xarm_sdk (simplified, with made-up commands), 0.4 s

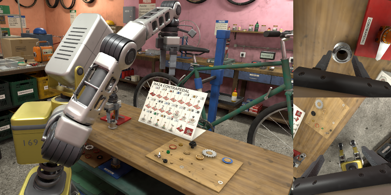R 403 26 497, 0 0 -100, 0 -100 0, 110. L 237 590 62, 0 0 -100, 76 65 0, 59. Base. Camera 141 -812 661, 21 93 -31, 98 -21 3
right.set_servo_cartesian([402.7, 26.3, 497.2, -179.9, -0.1, 0.0])
right.set_gripper_position(850)
left.set_servo_cartesian([236.7, 589.8, 61.7, -179.9, 0.1, 130.8])
left.set_gripper_position(459)
base.move(0.0, 0.0, 0.0)

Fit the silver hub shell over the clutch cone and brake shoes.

left.set_servo_cartesian([236.4, 590.2, 57.9, -179.9, 0.1, 130.8])
